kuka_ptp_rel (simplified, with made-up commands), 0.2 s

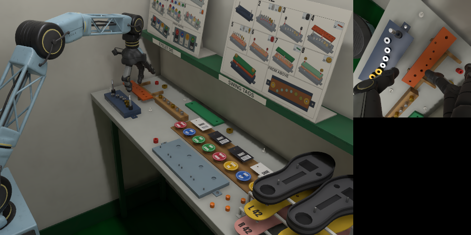R joints -27 38 -4 66 4 77 -7, 786 333 78, 0 2 -100, 87 49 1, 65, tips 0 -46 176, 30 124 157, 0 43 178, -30 124 157. Torso joints 257. Base. Camera 68 -1015 783, 50 70 -51, 81 -58 -1

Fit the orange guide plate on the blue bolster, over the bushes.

PTP_REL {A1 0.19, A2 2.53, A3 1.85, A4 -3.51, A5 -2.25, A6 1.28, A7 15.00}
GRIP(65.9)
